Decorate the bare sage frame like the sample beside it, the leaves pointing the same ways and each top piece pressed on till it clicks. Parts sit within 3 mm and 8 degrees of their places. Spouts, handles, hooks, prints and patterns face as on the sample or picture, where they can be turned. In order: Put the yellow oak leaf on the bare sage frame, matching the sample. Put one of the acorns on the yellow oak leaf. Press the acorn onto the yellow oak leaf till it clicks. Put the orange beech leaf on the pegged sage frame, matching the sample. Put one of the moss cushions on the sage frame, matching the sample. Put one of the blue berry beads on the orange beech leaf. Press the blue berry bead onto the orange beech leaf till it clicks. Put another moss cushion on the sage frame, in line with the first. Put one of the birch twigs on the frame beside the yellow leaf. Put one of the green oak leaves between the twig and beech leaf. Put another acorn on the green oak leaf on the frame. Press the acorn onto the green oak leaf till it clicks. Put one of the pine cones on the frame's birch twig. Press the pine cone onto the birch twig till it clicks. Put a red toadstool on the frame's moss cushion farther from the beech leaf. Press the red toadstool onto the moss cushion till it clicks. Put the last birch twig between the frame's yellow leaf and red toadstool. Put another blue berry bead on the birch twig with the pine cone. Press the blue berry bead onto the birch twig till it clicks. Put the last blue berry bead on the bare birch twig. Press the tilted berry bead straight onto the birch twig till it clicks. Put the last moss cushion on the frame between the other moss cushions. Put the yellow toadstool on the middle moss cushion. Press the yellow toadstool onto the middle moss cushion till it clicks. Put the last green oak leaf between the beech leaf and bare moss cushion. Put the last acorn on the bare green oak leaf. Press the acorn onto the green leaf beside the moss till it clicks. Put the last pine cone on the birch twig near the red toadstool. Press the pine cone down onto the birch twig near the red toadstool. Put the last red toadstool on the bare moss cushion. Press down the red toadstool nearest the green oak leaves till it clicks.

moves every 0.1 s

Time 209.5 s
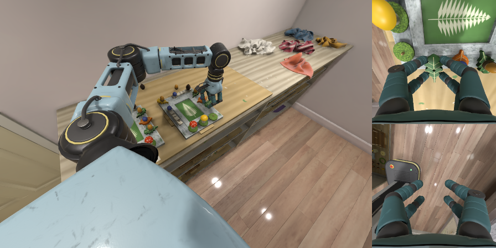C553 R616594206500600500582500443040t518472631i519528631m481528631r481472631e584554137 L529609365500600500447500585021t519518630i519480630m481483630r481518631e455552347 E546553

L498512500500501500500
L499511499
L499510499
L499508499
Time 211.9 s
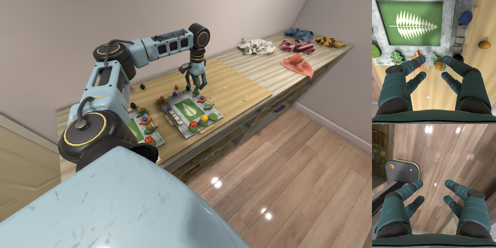C553 R616594206500600500582500443040t518472631i519528631m481528631r481472631e584554137 L510599387500600499442501582031t519524631i519476631m481476631r481524631e447550345 E546553

L462497544501496501500
L461499544501496500500
L462504542501496500500
L465513540501497500500
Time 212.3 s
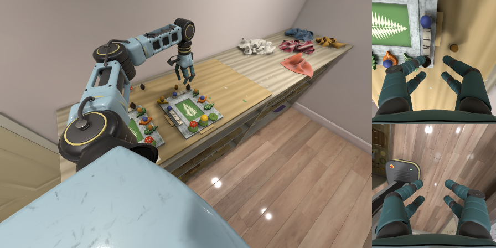C553 R616594206500600500582500443040t518472631i519528631m481528631r481472631e584554137 L498599401501600499439501579031t519524631i519476631m481476631r481524631e446550345 E546553

L470520534501497501500
L476521527
L484516518
hold
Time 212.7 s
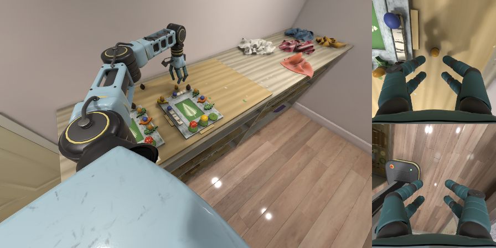C554 R616594206500600500582500443040t518472631i519528631m481528631r481472631e584554137 L489607412500600499437501578031t519524631i519476631m481476631r481524631e450552346 E546553

hold
hold
hold
hold
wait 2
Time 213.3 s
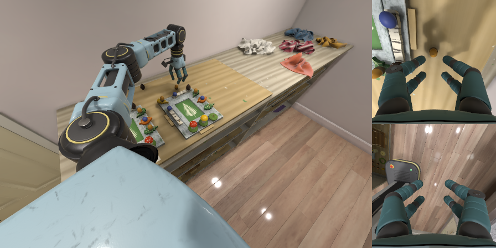C553 R616594206500600500582500443040t518472631i519528631m481528631r481472631e584554137 L489607412500600500437500578031t519524631i519476631m481476631r481524631e451552346 E546553

L500500499
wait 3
L500513498e500502500
L501526498e502506500
L500529498e502508500
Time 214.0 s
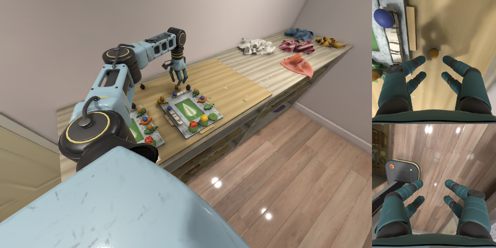C553 R616594206500600500582500443040t518472631i519528631m481528631r481472631e584554137 L489611412500600500437500578031t519524631i519476631m481476631r481524631e451553346 E546553

L500521499e502506500
L500511499
hold
hold
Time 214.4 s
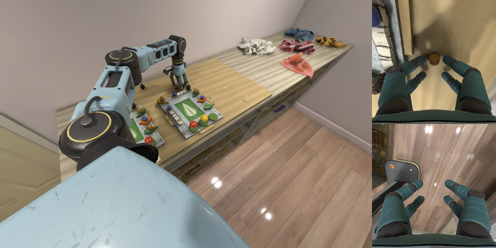C554 R616594206500600500582500443040t518472631i519528631m481528631r481472631e584554137 L489617412500600500437500578031t519524631i519476631m481476631r481524631e451555346 E546553

Lt500495500i500505500m500506500r500495500
Lt500498500i500501500m500502500r500498500
Lt500496499i500506498m500507498r500493498
Lt500496500i500504500m500505500r500496500
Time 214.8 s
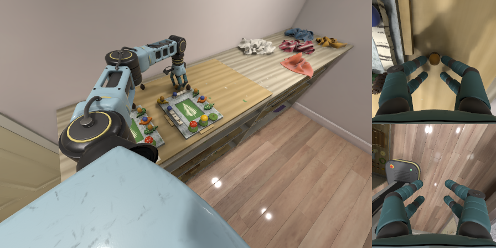C554 R616594206500600500582500443040t518472631i519528631m481528631r481472631e584554137 L489617412500600500437500578024t519520630i519480630m481480630r481520630e451555346 E546553

hold
Li500502501r500498501
Lt500496501i500503501m500504501r500497501
Li500504500r500496500
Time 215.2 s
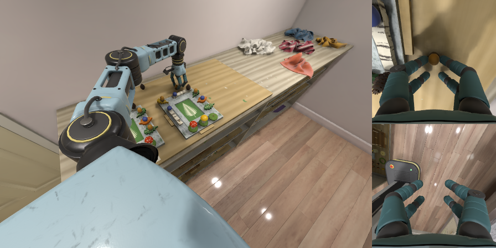C553 R616594206500600500582500443040t518472631i519528631m481528631r481472631e584554137 L489617412500600500437500578018t519517631i519482631m481485631r481516631e451555346 E546553

Lt499498499i500503499m500503499r500497499
Lt499496498i500508497m500507497r500493497
L499499499t500493496i500513495m500510495r500490495
L499493499i500512495r500491496
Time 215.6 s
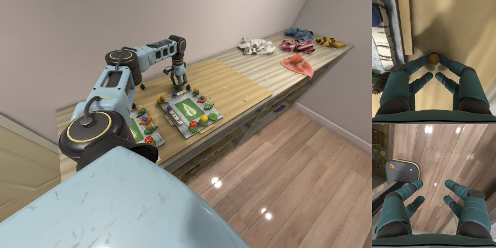C554 R616594206500600500582500443040t518472631i519528631m481528631r481472631e584554137 L489617412500600500437500578016t519516630i519484631m481492628r481509628e451555346 E546553

L500485499t500491497i500513495m500507497r500493497
L501477498r500496499
L503472495
L507468491
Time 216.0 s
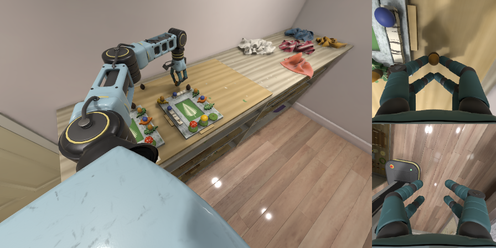C554 R616594206500600500582500443040t518472631i519528631m481528631r481472631e584554137 L490609411500600500437500578015t518515630i519484630m481494627r481507628e450553346 E546553

L514467485t500495498i500509497m500500501r500500501
L524470475t500494498i500510497m500501500r500499500
L533475466t500493498i500512496m500503499r500497499
L539484459t500492497i499513495m500505498r500496498
